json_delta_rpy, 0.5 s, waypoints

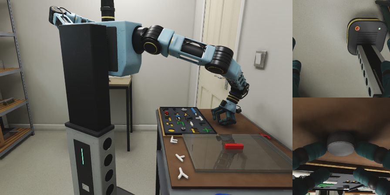R 323 -497 20, -36 32 -88, -66 -75 0, 29, tips 19 -23 110, 19 23 110, -19 22 110, -19 -22 110. L 368 299 294, 0 0 -100, 0 -100 0, 112, tips 19 66 131, 19 -66 131, -19 -66 131, -19 66 131. Base. Camera -645 -620 430, 83 49 -29, 51 -86 1

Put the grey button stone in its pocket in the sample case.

{"right": {"position": {"x": -0.4, "y": 0.0, "z": 3.9}, "grip": 0.09, "thumb": {"thumb_x": 0.0, "thumb_y": 6.8, "thumb_z": -3.1}, "index": {"index_x": 0.0, "index_y": -9.6, "index_z": -4.0}, "middle": {"middle_x": 0.0, "middle_y": -8.6, "middle_z": -4.2}, "ring": {"ring_x": 0.0, "ring_y": 8.6, "ring_z": -4.2}}, "left": {"position": {"x": 0.0, "y": -0.2, "z": 0.1}, "rotation": {"roll": 0.0, "pitch": -0.1, "yaw": 0.0}}}
